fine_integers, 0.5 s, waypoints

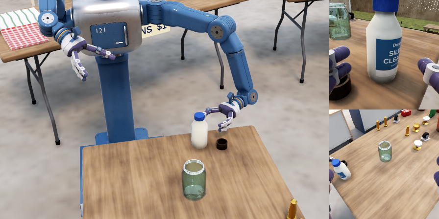R 613 -55 426, 57 65 -49, 74 -67 -2, 126, tips 0 -75 146, 12 74 147, -12 74 147. L 540 370 74, 57 -82 -6, -82 -57 0, 86, tips 0 52 145, 12 -51 146, -12 -51 146. Camera 2015 -6 1149, -83 10 -55, 15 99 -4
61263,-5457,42603,-21957,-9605,-12653,12610,0,-7488,14559,1152,7362,14675,-1151,7362,14675,53962,37029,7406,17013,-8862,15993,8607,0,5233,14518,1152,-5083,14645,-1151,-5083,14645

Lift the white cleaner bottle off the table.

61822,-8483,40618,-22785,-7816,-12065,9197,0,-5702,14575,1151,5041,14692,-1151,5041,14692,57562,32143,5999,17065,-8948,15944,6281,0,3735,14518,1152,-3884,14645,-1151,-3883,14645
